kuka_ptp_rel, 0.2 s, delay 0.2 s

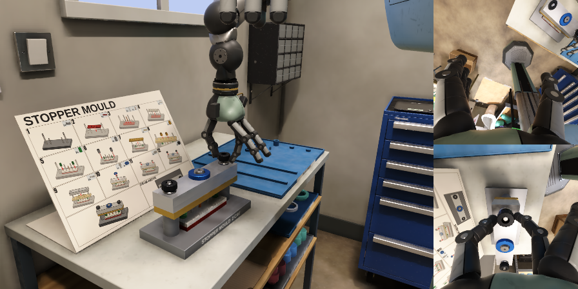R joints 85 30 -108 107 -72 -10 8, 454 -124 146, 1 -1 -100, -94 35 -1, 28, tips 0 -24 145, 23 104 128, 0 22 152, -23 102 129. L joints 151 50 -125 136 -74 36 -101, 372 241 446, 0 0 -100, 0 -100 0, 126, tips 0 76 145, 23 -74 147, 0 -74 147, -23 -74 147. Torso joints 928. Base. Camera 355 640 418, 15 -94 -31, -99 -15 1

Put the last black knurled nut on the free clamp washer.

R: PTP_REL {A1 0.13, A2 -0.08, A3 -0.09, A4 -0.35, A5 0.10, A6 0.54, A7 22.88}
R: GRIP(12.7)
L: PTP_REL {A1 0.06, A2 0.05, A3 -0.02, A4 -0.03, A5 -0.06, A6 0.05, A7 -0.09}
